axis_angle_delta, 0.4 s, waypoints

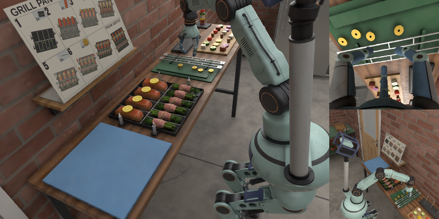R 421 -392 94, -1 0 -100, 66 -75 -1, 56, tips 0 -37 147, 31 18 147, -31 18 147. Base. Camera 47 810 692, 34 -71 -62, -93 -36 -10

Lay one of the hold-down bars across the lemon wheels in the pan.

position: 0.8 -5.6 -1.2; rotation: -0.01 0.00 -1.00 41.9; thumb: 0.0 0.0 0.0; index: 0.1 0.0 0.0; middle: 0.0 0.0 0.0
base: 0.0 0.0 0.0
